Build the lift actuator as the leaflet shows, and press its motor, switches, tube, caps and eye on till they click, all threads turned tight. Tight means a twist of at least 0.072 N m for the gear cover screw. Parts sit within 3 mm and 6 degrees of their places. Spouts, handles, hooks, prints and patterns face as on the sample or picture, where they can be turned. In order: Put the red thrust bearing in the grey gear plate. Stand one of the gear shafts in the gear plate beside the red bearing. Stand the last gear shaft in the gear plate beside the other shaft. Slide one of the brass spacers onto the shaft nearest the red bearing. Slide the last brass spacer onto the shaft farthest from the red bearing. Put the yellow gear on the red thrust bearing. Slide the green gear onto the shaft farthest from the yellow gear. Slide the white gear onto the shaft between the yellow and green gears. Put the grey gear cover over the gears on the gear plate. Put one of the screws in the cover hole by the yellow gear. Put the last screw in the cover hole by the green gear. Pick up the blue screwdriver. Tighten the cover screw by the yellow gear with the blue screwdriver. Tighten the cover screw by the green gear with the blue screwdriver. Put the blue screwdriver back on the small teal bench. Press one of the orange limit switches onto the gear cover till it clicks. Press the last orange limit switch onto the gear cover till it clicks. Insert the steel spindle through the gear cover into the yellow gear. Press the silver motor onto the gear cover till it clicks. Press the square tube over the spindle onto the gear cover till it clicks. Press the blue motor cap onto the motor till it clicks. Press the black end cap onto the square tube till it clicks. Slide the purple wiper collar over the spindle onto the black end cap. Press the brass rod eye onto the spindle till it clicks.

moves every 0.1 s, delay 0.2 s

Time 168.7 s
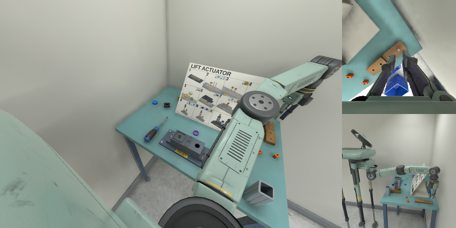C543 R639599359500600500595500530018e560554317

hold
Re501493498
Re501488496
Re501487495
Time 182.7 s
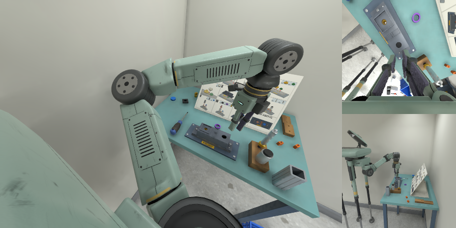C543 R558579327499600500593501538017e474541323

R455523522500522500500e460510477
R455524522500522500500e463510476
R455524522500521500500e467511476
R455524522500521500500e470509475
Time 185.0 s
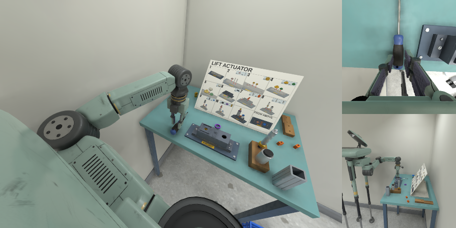C543 R507604353500600500587500451032e436556298

hold
hold
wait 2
R499509501500501500500
R498517502501502500500
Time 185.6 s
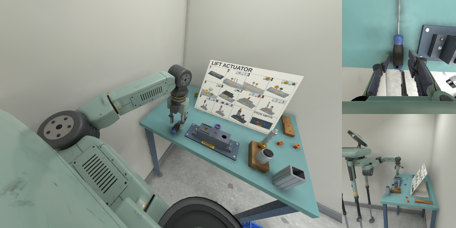C543 R507604353500600500587500451047e436556298

R499520502501502500500
R500516501
R500510500
hold
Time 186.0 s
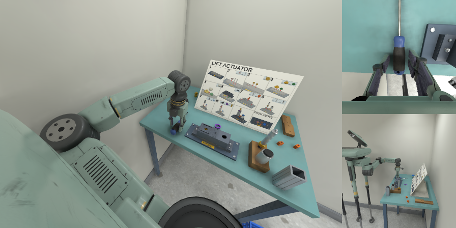C543 R506611354500600500586500450047e435559298

hold
hold
R500500500500500500460
R500500500500500500460
R500500500500500500460
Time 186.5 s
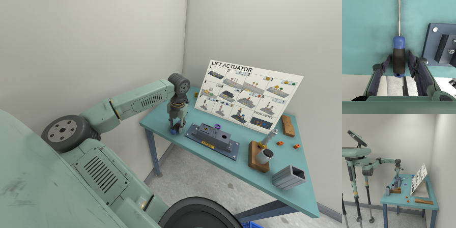C543 R506612353500600501586500450047e435560298

R500500500500500500460
R500500500500500500465
hold
hold
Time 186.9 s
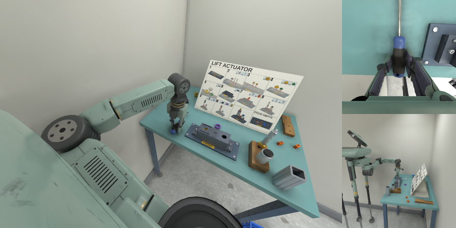C543 R506612353500600501586500450033e435560298

hold
hold
hold
R500488500
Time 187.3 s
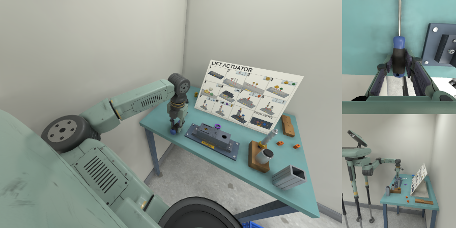C543 R506612353500600501586500450032e435560298

R500475500
R500460498
R500452495499500500500
R500451483497500501500
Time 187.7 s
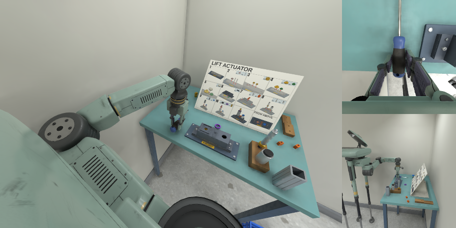C543 R506605353500600501586500450032e436558298

R500457470495500503500
R501470457492501505500
R501482448489501506500
R501489444489501506500
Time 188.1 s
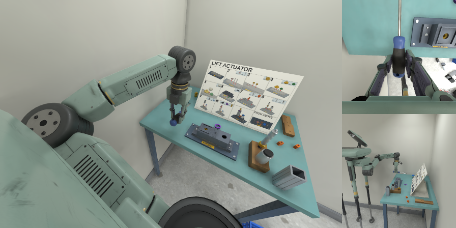C543 R506586345497600496586500449032e437547295

R501491442489500506500
R501493442489500506500e499491490
R502494443488501507500e499495495
R507494444487501507500e504497504
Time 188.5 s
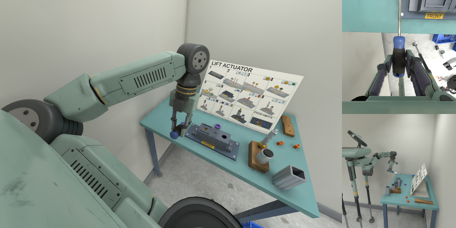C543 R507582322489598482586501448032e437541290

R515494451487500507500e511500518
R530498471487500507500e526503541
R542504493487501507500e541501554
R539515504490501505500e539503546
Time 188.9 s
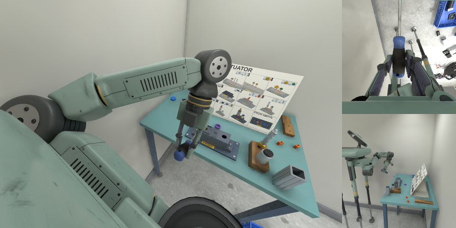C543 R511579301479592467585501447032e438539291

R528523505495500503500
R513525503
R504521501
R500513500500500499500
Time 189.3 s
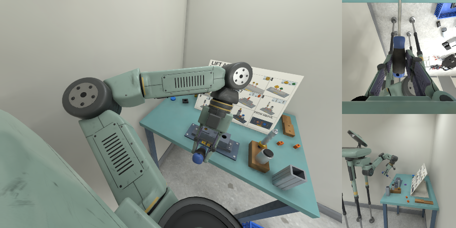C543 R525585301472585456585500447032e453540309

R500505500
hold
hold
hold
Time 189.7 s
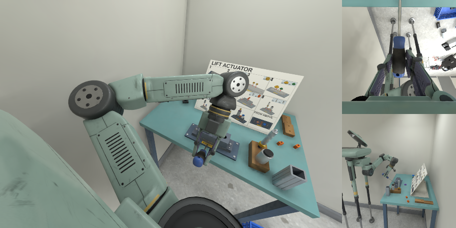C543 R525590301473586456585500447032e453543311

R501500502
R502501504
R503502505
R503502505
R503502505
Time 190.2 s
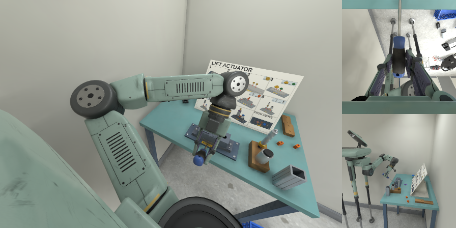C543 R526590303473586456585500447032e454543311

R503502505
R503502505
R500500500
hold
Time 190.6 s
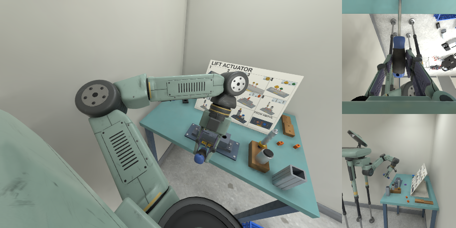C543 R527591304472585456585500447032e455543313

hold
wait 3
R502499501502500499500
R503498503504500498500
R504495504507500496500
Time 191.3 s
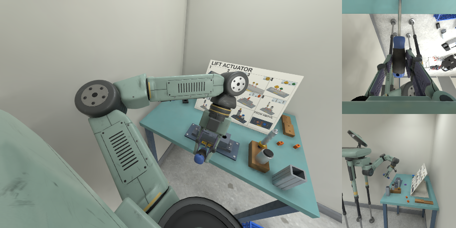C543 R527591304473586456585500447032e455543313

R504492506509500495500
R505489508510499494500
R506488509511499493500
R506487510513499492500
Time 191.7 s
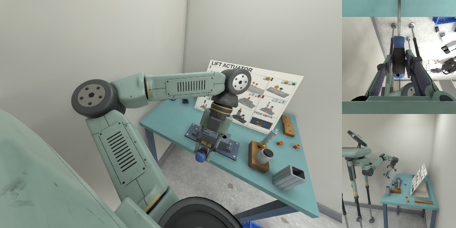C543 R528589305475589461584500446032e454542311

R506487511514500492500
R507487512514500492500
R508487513514500492500
R509489513514500491500
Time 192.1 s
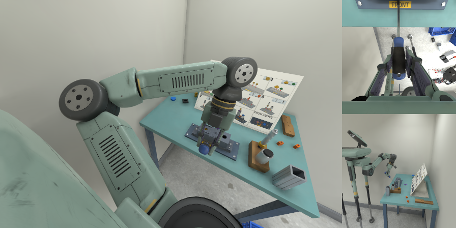C543 R530584308485596476585500447032e452540308

R509490514514500491500
R509491515514500491500
R509493515513500491500
R509495514513500491500
